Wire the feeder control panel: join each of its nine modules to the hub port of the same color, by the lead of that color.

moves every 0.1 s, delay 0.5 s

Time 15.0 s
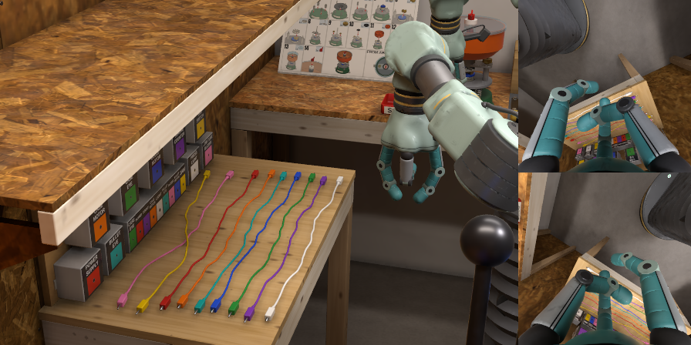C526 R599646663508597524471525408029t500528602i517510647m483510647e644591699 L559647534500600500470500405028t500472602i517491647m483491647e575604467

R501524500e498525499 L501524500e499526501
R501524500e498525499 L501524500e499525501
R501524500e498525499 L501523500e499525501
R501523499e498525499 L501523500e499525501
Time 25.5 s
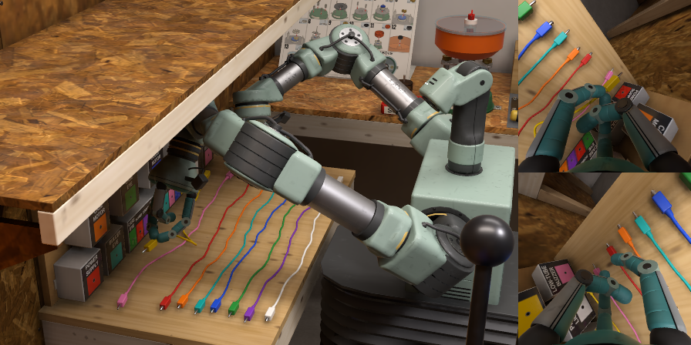C526 R496697694495581559507559420028t500528602i517510647m483510647e554630699 L454679576465584458455445429013t500472600i507497643m493497643e503625537

R505495512500477500500 L521510578504529502500
R505496512500477500500 L521513577504529502500
R505497512500477500500 L521518576504529503500
R505497513500477500500 L520522574504530503500
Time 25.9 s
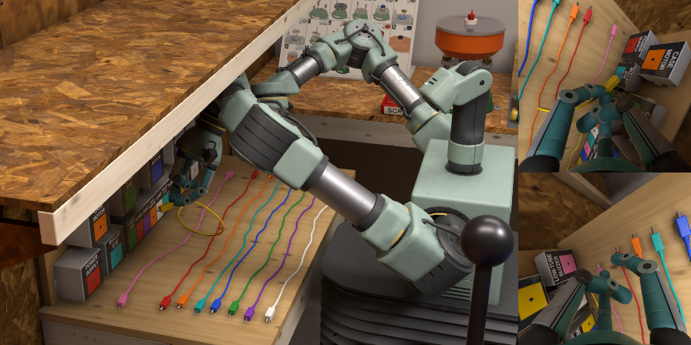C526 R497695698480581556528559424028t500528602i517510647m483510647e563630706 L461676603451584475435446446012t500472601i507497643m493497643e504623549

R505497513500477500500 L518528571504529502500
R505498512500477500500 L517533567504529502500
R505498510500480500500 L514536562504528502500
R504498509500483500500 L511536556504527502500
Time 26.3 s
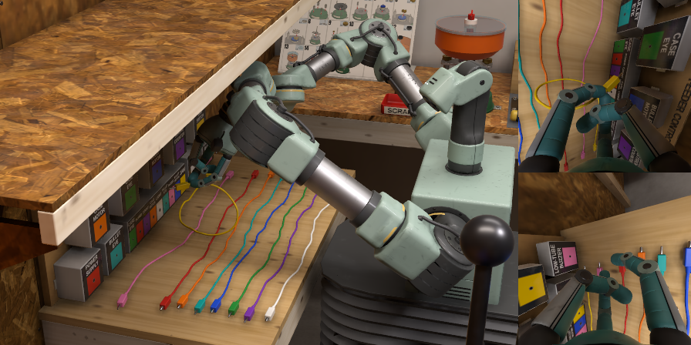C526 R498694702466581548547559434028t500528602i517510647m483510647e573633715 L467680629445583495422446468013t500472600i507497643m493497643e503628562

R503497506500487500500 L501530542504522502500
R502497504500491500500 L493524529503517502500
L488515515502512501500
L489510507502508501500
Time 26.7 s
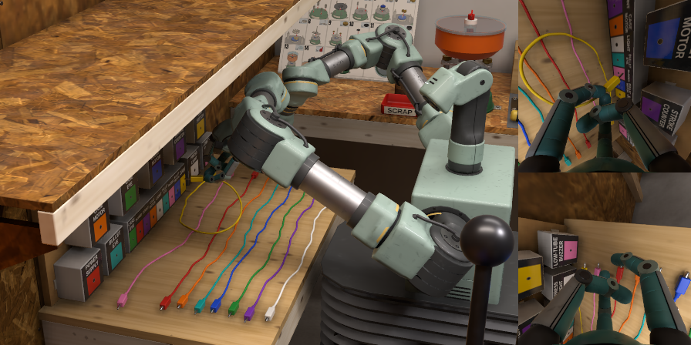C526 R499694706455581538562559448028t500528602i517510647m483510647e583638722 L473690653445582517417445493013t500472600i507497643m493497643e501638573

L492504502
hold
hold
hold
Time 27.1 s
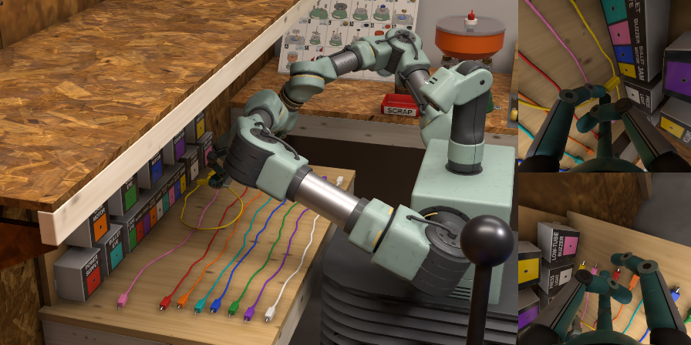C526 R499693708451581532568559456029t500528602i517510647m483510647e588641725 L472700666448580531418443510012t500472601i507497643m493497643e498648577

L501498499500500500500
hold
hold
hold
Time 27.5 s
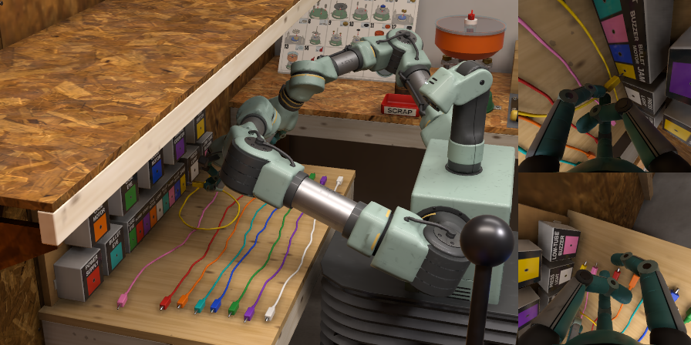C526 R499693708451581532568559456028t500528602i517510647m483510647e588641725 L470701667449579534419443512013t500472600i507497643m493497643e497650576

L500499498
R500498499
L500498498
hold
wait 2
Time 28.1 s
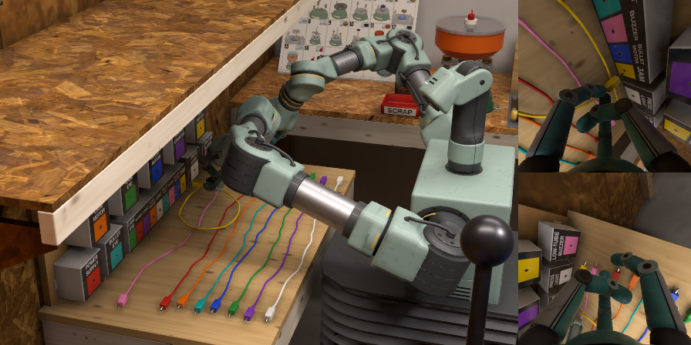C526 R499693708451581532568559456028t500528602i517510647m483510647e588641725 L470701667449579534419443512012t500472601i507497643m493497643e497650577

hold
hold
L497499499499503497500
L494500500498506494500
L492500501498506494500
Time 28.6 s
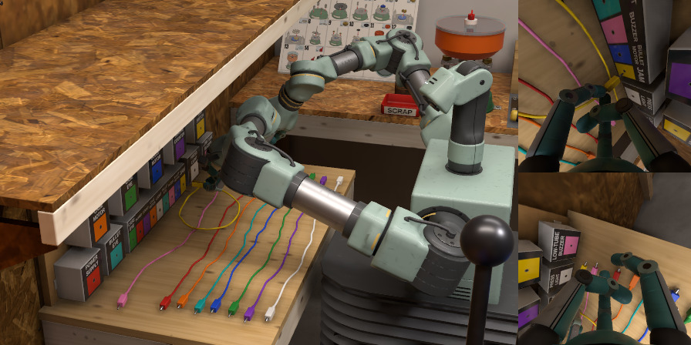C526 R499693708451581532568559456029t500528602i517510647m483510647e588641725 L470701667449579534419443512013t500472600i507497643m493497643e497650576

L493501502
L496502503
L499503504
L499503504
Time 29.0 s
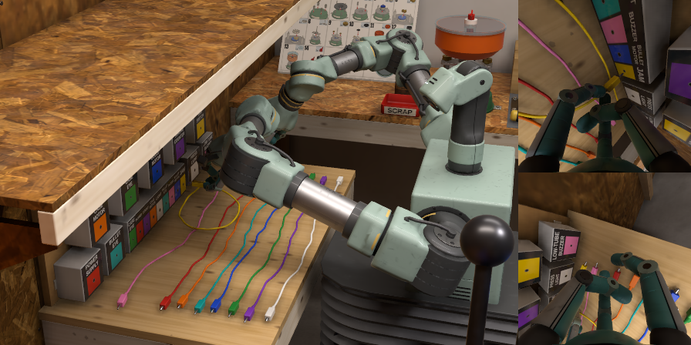C526 R499693708451581532568559456028t500528602i517510647m483510647e588641725 L469701667452581534418445515012t500472601i507497643m493497643e496650576

L499502503
L499501502
L498499501
L497497500
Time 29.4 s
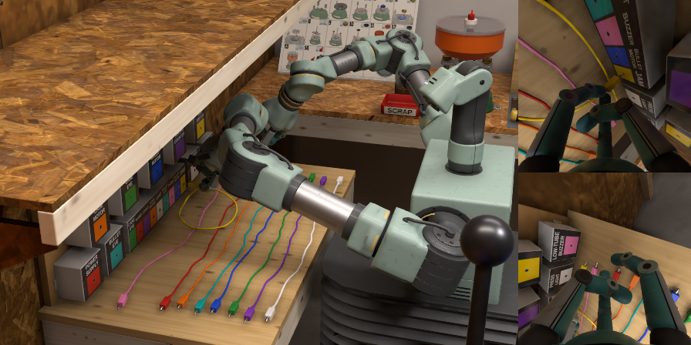C526 R499693708451581532568559456028t500528602i517510647m483510647e588641725 L467702668456583535416448518013t500472600i507497643m493497643e496652577

L496496499
L496496499
hold
hold
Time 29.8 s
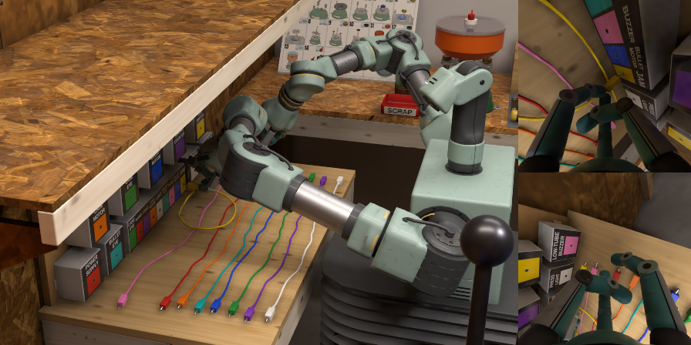C526 R499693708451581532568559456028t500528602i517510647m483510647e588641725 L467703669456583535416448518012t500472601i506497643m493497643e496653578

Li490504494m510503494
hold
Lt500500501
hold
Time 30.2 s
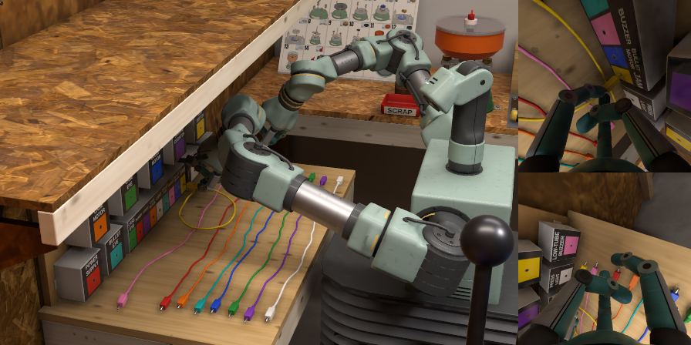C526 R499693708451581532568559456028t500528602i517510647m483510647e588641725 L466702669456583535416448518013t500472600i506496643m493496643e497653578

hold
L496498499
L493497499
L489496500
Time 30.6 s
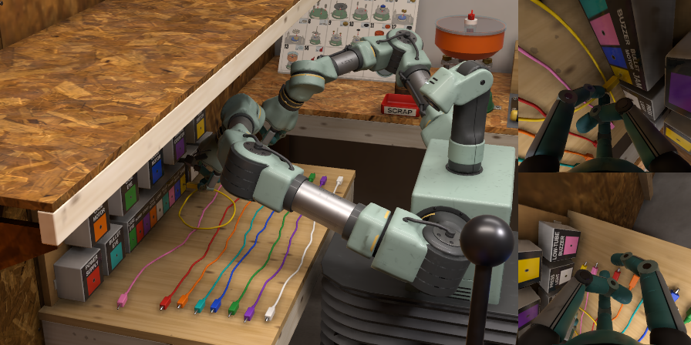C526 R499693708451581532568559456029t500528602i517510647m483510647e588641725 L466702669456583535416449518014t500472601i506495643m493496643e497653578

L486496500
L484496500
L482497500
L483497500
L484498500i490511493m511509493
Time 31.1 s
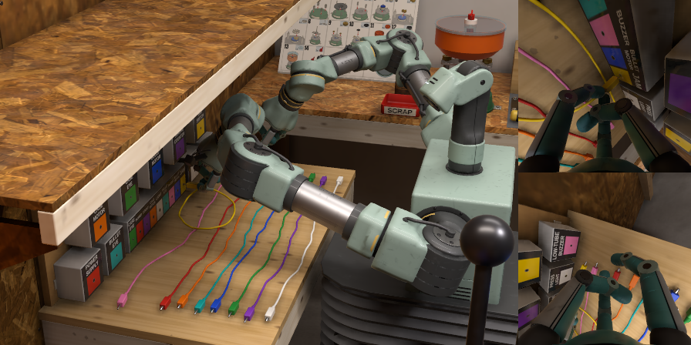C526 R499693708451581532568559456028t500528602i517510647m483510647e588641725 L465702669456583535416449518014t500472602i506495643m493495643e497653579

L491499499t500500501
L496500498i490510493m511510493
L502501498
L507502498
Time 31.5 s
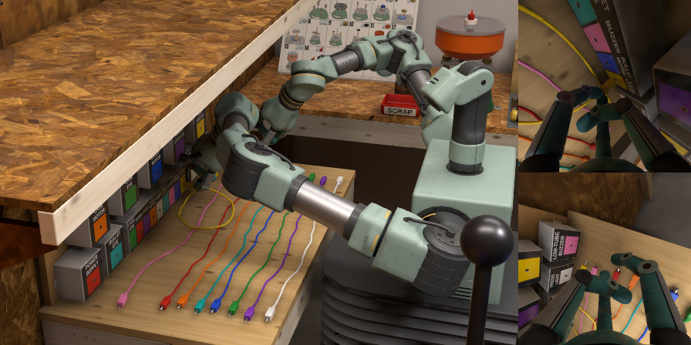C526 R499693708451581532568559456029t500528602i517510647m483510647e588641725 L462701670457583535416449519019t500472601i507490644m492491644e497654580

L507501498
R501498498
hold
hold
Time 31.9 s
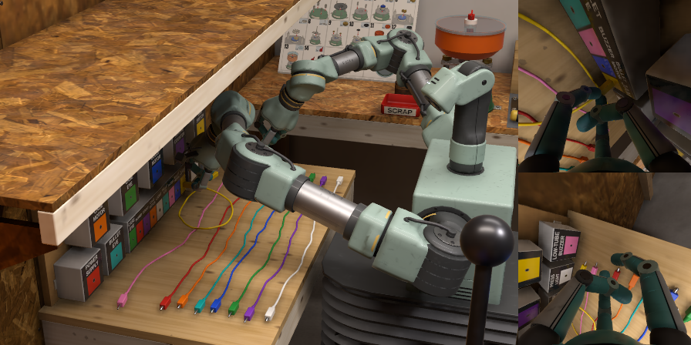C526 R499693708451581532568559456028t500528602i517510647m483510647e588641725 L462701670457584535416449519020t500472602i506490644m492490645e497654580

hold
Li504497500m497498499
Li508495499m492495499
hold
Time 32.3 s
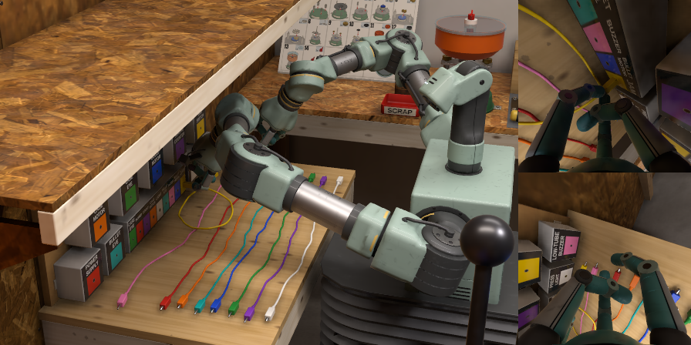C526 R499693708451581532568559456028t500528602i517510647m483510647e588641725 L463702670456583535416448518014t500472602i507496644m492496644e497653579

Li511494501m490494501
Li506497503m495497503
Lt500500498i502499503m498499503
Li499501503m501500503
hold
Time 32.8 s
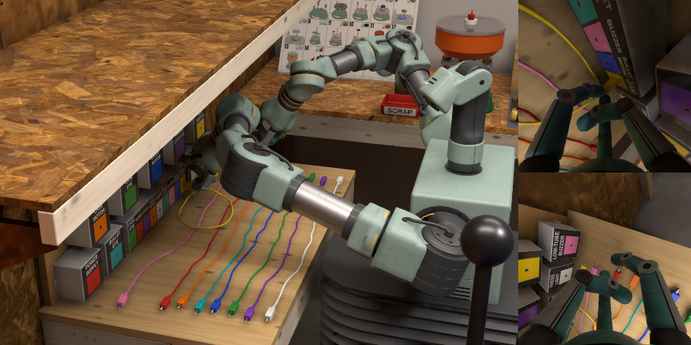C526 R499693708451581532568559456029t500528602i517510647m483510647e588641725 L463702670456583535416448518020t500472602i511493643m488494642e497653579

hold
hold
Lt500500501
Lt500500502
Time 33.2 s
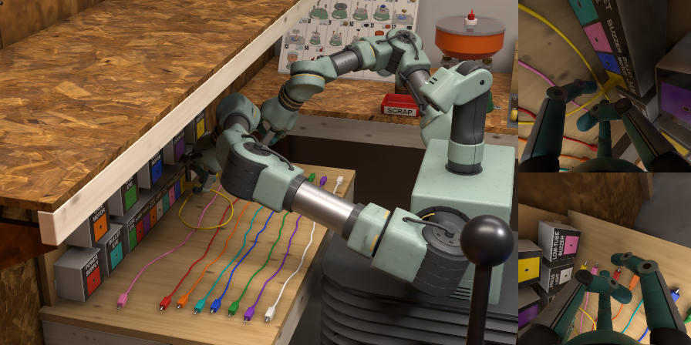C526 R499693708451581532568559456028t500528602i517510647m483510647e588641725 L463702670456583535416448518031t500472601i518490646m482490646e497653579

hold
hold
R500498497500502500500 L503495498
R499498495500505500500 L505490495500499500500
R498499492500509501500 L506484484499495500500
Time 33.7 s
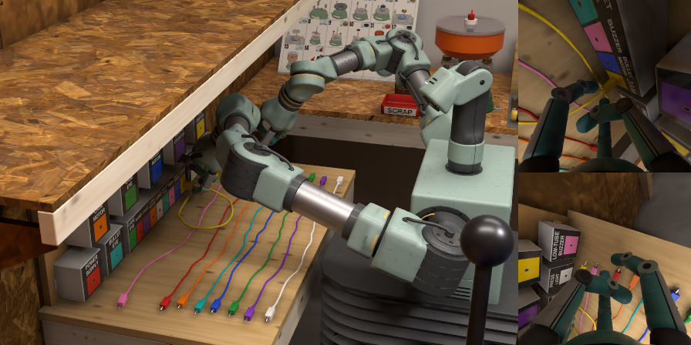C526 R499693708451581532568559456028t500528602i517510647m483510647e588641725 L463702670456583535416448518029t500472602i517491647m483490647e497653579

R497499488500513501500 L507481470498489500500
R497499485500518500500e471484481 L505484451497480499500
R496499482500522500500e465480475 L503487435496472499500
R495499481500524500500 L500491423495466499500
R495500480500525500500 L498492418494464499500
R495500480500526500500 L494493417494463499500
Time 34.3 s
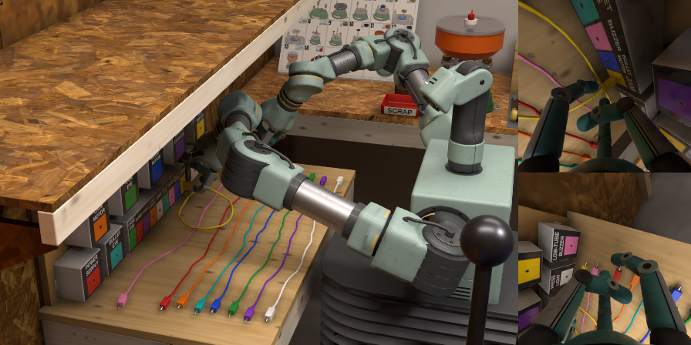C526 R499693706453581535565559452028t500528602i517510647m483510647e585639723 L464699667455583533416448516029t500472602i517491647m483490647e497650576

R495501480500526500500 L489495418494463498500
R495500480500526500500 L483496418494463498500
R495501481500525500500 L479498419494463498500
R495501481500525500500 L475499420494462499500
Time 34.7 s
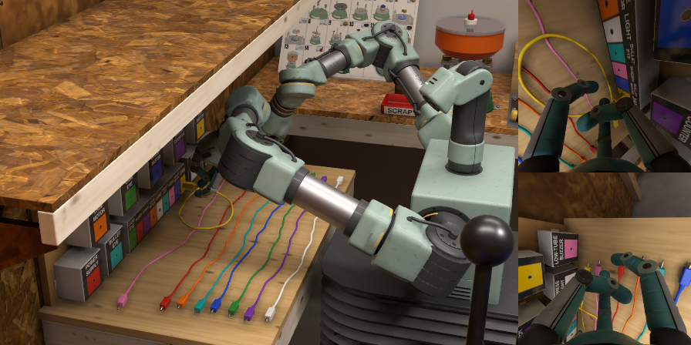C526 R497693701462581545552559438028t500528602i517510647m483510647e574632715 L465695646448584515414449492029t500472602i517491647m483490647e497640566

R495501482500525500500 L472499422494462499500
R495502483500525500500 L467500425494462499500
R496504485500525500500 L463501429494463499500
R497507489500525500500 L460503434494464499500
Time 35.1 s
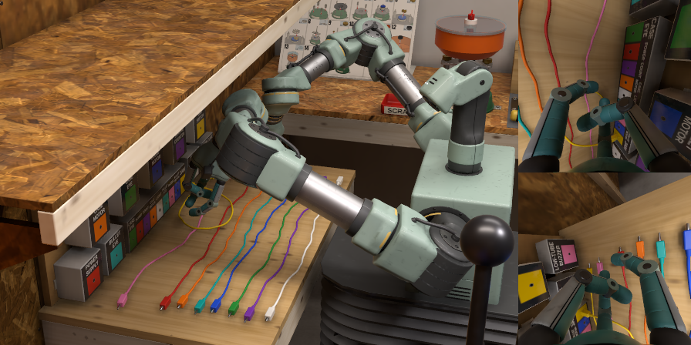C526 R496694695477581554531558425028t500528602i517510647m483510647e562629705 L461694619449585488423449461029t500472602i517491647m483490647e497635555

R499510494500525500500 L461506439494466499500
R500512498500522500500 L469510452495471500500
R501512501500519500500 L479515465496477500500
R501510501500514500500 L489515480497484500500
